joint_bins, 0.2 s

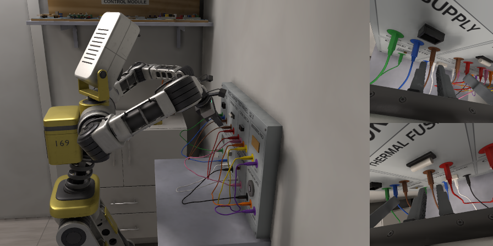R joints 124 21 -108 103 -98 57 -77, 511 10 269, 61 25 -75, -11 -91 -39, 20. L joints 114 49 -99 107 92 -56 62, 526 122 269, 53 -40 -75, -12 -91 40, 20. Torso joints 421. Base. Camera 93 -1163 685, 22 92 -32, 97 -23 1

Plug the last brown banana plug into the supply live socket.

144 123 134 144 143 149 134 47 145 136 128 155 125 106 141 47 129 128 128 128
